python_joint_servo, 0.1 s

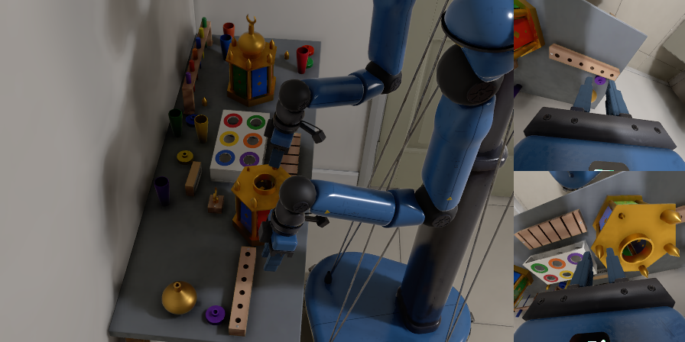R joints -28 -11 124 -8 -107 48, 360 -100 188, 16 -6 -98, 38 93 0, 27. L joints -1 -7 120 0 -99 -3, 431 213 187, 24 0 -97, 6 100 2, 27. Torso joints 815. Base. Camera 592 1054 1404, -11 -67 -73, -99 16 0
right.servo_j([-0.492, -0.185, 2.162, -0.140, -1.859, 0.830])
right.gripper.move(0.027)
left.servo_j([-0.010, -0.130, 2.099, -0.005, -1.724, -0.049])
left.gripper.move(0.027)
torso.move(0.815)
base.move(0.000, 0.000, 0.000)

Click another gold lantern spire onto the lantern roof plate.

right.servo_j([-0.465, -0.170, 2.207, -0.137, -1.916, 0.841])
